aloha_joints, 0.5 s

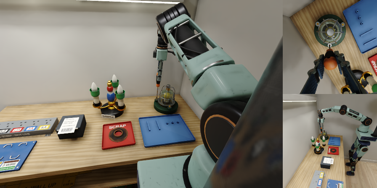R joints -7 65 -32 43 30 78 87, 708 -53 230, 0 1 -100, -98 22 0, 31. Torso joints 455. Base. Camera -87 187 580, 85 -13 -51, -14 -99 2
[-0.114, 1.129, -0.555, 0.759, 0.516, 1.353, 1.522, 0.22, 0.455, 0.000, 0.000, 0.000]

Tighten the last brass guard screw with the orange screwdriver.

[-0.111, 1.109, -0.542, 0.708, 0.494, 1.412, 1.462, 0.00, 0.455, 0.000, 0.000, 0.000]
